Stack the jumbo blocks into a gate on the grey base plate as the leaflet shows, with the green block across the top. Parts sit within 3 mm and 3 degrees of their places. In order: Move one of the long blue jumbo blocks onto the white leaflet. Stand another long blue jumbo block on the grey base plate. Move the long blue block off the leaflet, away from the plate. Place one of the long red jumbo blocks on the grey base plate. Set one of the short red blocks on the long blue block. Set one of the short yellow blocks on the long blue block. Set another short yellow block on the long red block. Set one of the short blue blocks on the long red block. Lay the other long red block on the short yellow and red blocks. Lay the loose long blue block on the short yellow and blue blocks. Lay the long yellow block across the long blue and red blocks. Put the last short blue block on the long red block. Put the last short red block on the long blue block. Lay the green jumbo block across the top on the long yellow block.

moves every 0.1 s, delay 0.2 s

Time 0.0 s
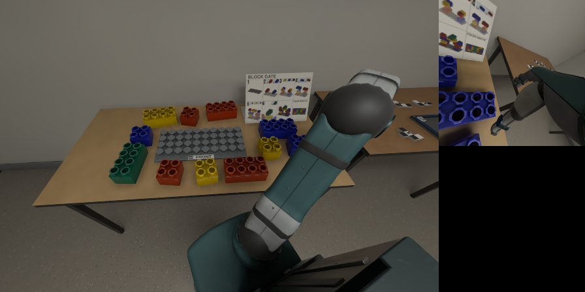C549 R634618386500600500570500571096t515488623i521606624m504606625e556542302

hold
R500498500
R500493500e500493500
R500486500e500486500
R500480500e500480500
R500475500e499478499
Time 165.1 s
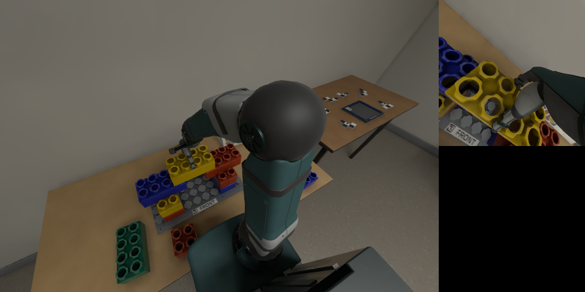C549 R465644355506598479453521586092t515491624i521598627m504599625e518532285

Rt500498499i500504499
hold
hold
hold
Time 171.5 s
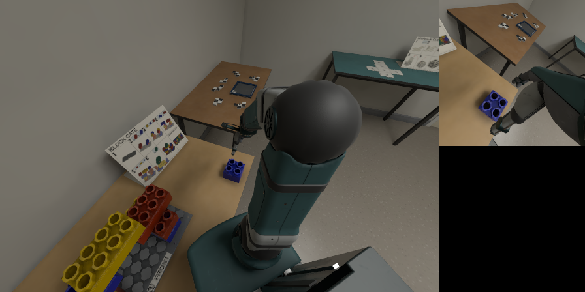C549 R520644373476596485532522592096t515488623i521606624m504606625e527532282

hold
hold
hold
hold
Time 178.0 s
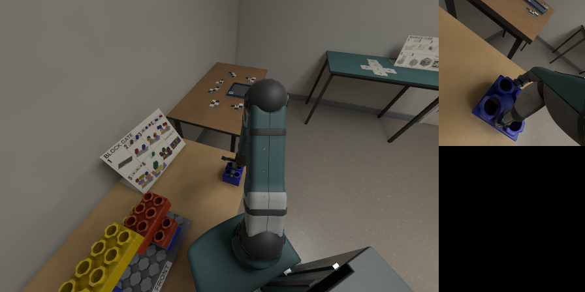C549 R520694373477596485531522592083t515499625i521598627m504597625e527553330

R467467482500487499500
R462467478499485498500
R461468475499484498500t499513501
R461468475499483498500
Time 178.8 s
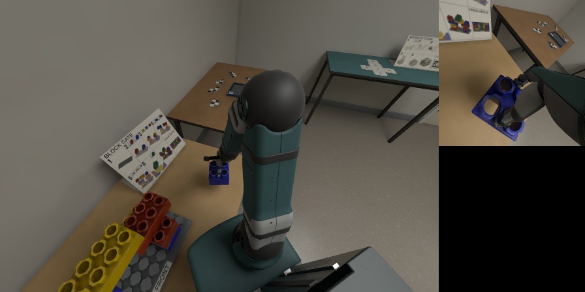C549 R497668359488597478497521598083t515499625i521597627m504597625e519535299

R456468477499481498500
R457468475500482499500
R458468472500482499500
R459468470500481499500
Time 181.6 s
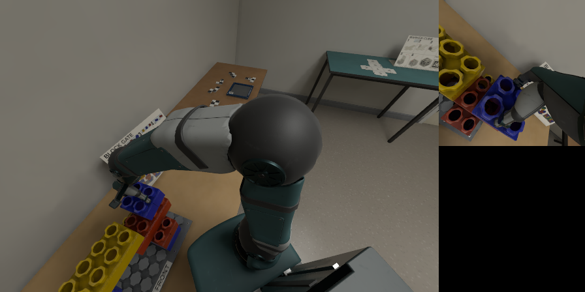C549 R426637307521597491409523536083t514499625i521597627m505597625e513532278

R501509502500499500500
R502509503501498500500t501513501i499494501
R503509504502498501500
R503508503502498501500
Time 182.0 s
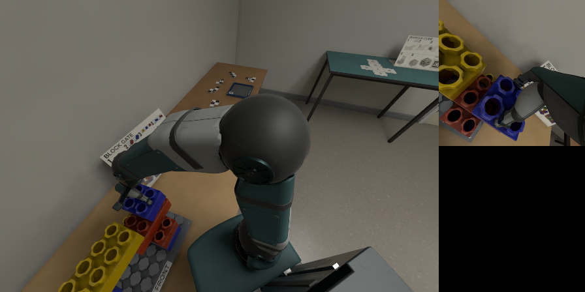C549 R426640307521597492409523535083t514499625i521597627m505597625e511533279

R502505502
R501504502
hold
hold
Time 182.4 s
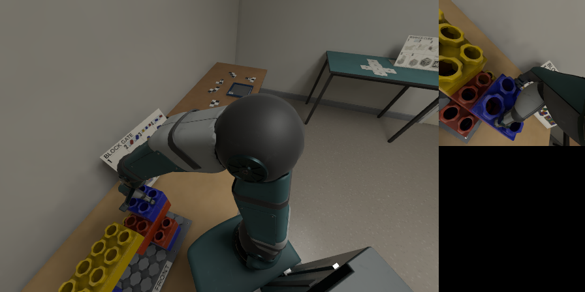C549 R427643308520598494408521533083t514499625i521597627m505597625e510533279

R501501502
R501500503
R501500503
hold
hold
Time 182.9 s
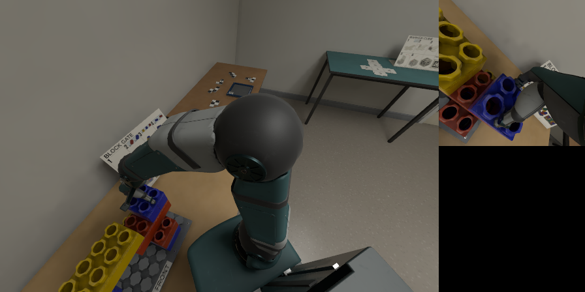C549 R427644309520598495408521533083t515499625i521597627m505596625e510533279

Rt501510501i499495501m500494500
Rt500503500i500498500m500498500
Rt500499500i500501500m500501500
Rt500497500i500503499m500503500
Rt500496500i500503499m500505500
Rt500491499i500505499m500509500
Ri500505499
Ri500504499m499504500
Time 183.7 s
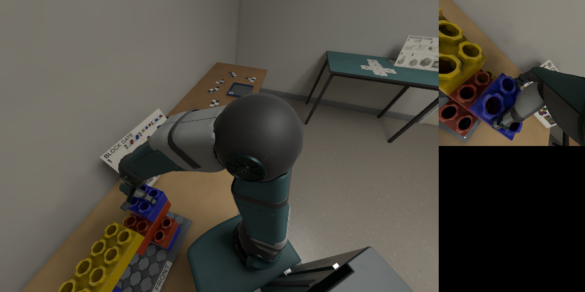C549 R427644309521598495408521534090t515495625i521600626m505600625e510533279

hold
hold
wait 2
R500498500
R500489500
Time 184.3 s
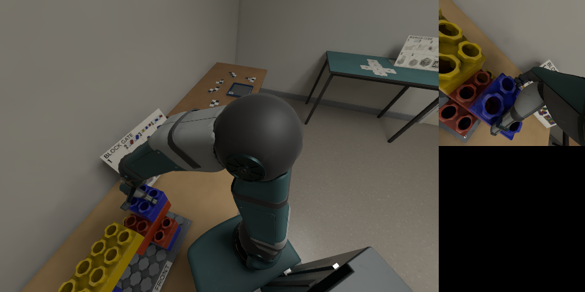C549 R427644309521598495408521534096t515488623i521605624m504607625e510533279

R500477500500501500500
R498465498499502501500
R494461495497505501500
R486471489495509502500
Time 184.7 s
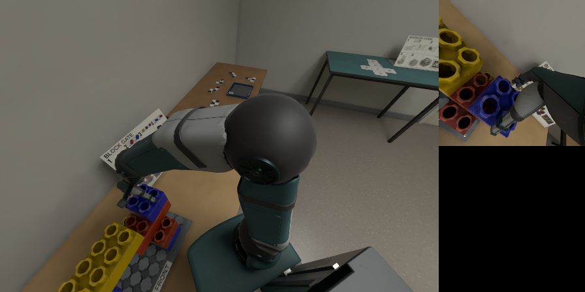C549 R427637309520598494408521534096t515488623i521605624m504607625e512532278

R480485484492513503500
R478495482492514503500
R480498484492513504500
R485499487494511503500
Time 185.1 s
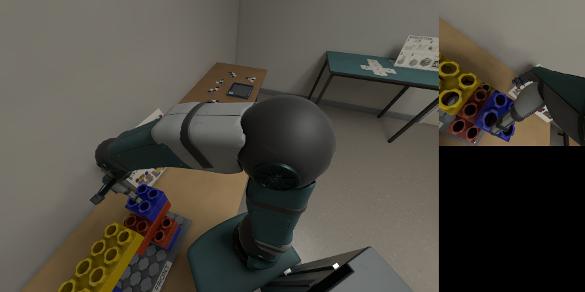C549 R421627304515597483413521545096t515488623i521605624m504607625e516532276

R490500490495508502500
R494500494
hold
R500500499
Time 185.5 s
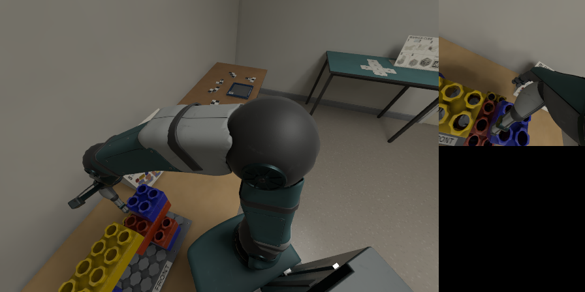C549 R415627299509596474420523555096t515488623i521605624m504607625e512532277

hold
hold
B494500501
B485500504
B473500508
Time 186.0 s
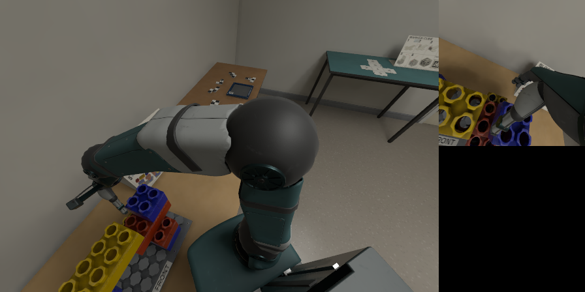C549 R415627298509596474420522555096t515488623i521605624m504607625e512532277

B462500511
B452499513
B444499516
B438499516
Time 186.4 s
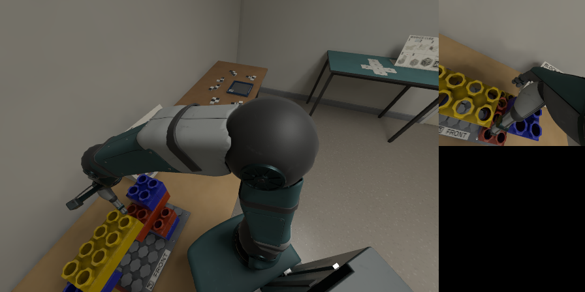C549 R415627298509596473420523555096t515488623i521605624m504607625e511532279

B434499516
B431499517
B431499518
B433499517
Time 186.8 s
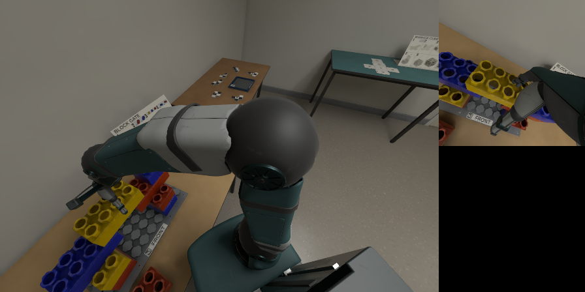C549 R415627298509596474420522555096t515488623i521605624m504607625e511532280

B437499516
B442499514
B449499513
B459499510
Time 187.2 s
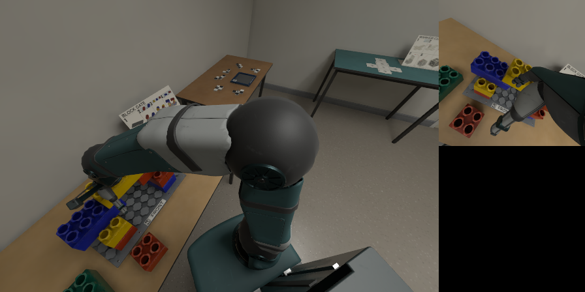C549 R415627299509596474420522555096t515488623i521605624m504607625e512532277

B469500507
B480500503
hold
hold
